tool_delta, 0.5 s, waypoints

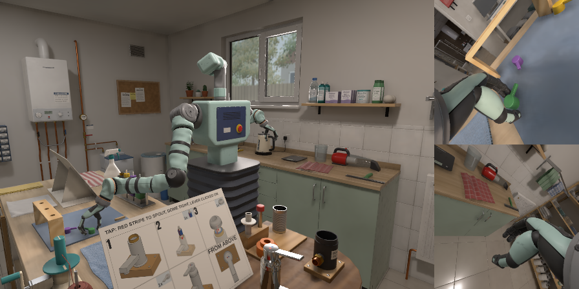R 380 281 1817, 0 100 0, 100 0 -1, 40, tips 12 13 104, 18 66 105, 3 66 105. L -545 547 1029, 0 100 0, 77 0 64, 39, tips 12 -13 104, 18 -65 106, 4 -65 105. Base. Camera 571, 0 17 99, 100 1 0

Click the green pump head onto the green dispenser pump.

R500500500500500500501t500500500i500500500m500500500 L500500500500500499476t500487500i500514500m500513500 B500500500
